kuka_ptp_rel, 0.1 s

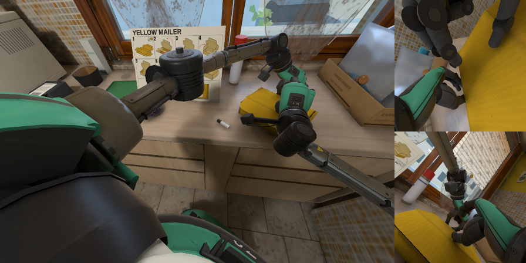R joints 62 29 -77 114 -22 -71 80, 563 27 125, 75 11 -65, 64 11 76, 47, tips 15 17 124, 24 79 126, 6 79 125, -10 40 66, -21 39 59. L joints 91 10 -85 37 114 -59 -80, 684 15 58, 33 -1 -94, 2 100 0, 15, tips 16 -32 124, 24 -62 126, 7 -61 125, -10 -40 66, -22 -39 59. Torso joints 265. Base. Head 34 46. Camera 110 45 413, 50 39 -78, 56 -83 -6

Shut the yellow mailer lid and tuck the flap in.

R: GRIP(51.8)
L: GRIP(14.8)
